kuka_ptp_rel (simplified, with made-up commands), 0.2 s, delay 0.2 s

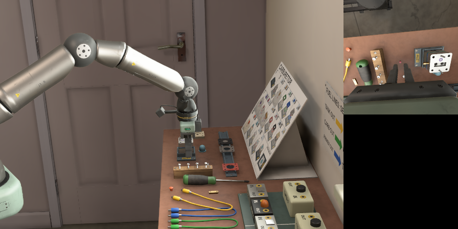R joints 7 57 -10 67 10 57 17, 685 -135 54, 0 0 -100, 57 82 0, 16. Torso joints 579. Base. Camera -308 -1557 845, 51 78 -35, 82 -56 -5

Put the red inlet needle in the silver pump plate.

PTP_REL {A1 0.02, A2 0.06, A3 0.00, A4 0.01, A5 0.01, A6 -0.07, A7 -0.03}
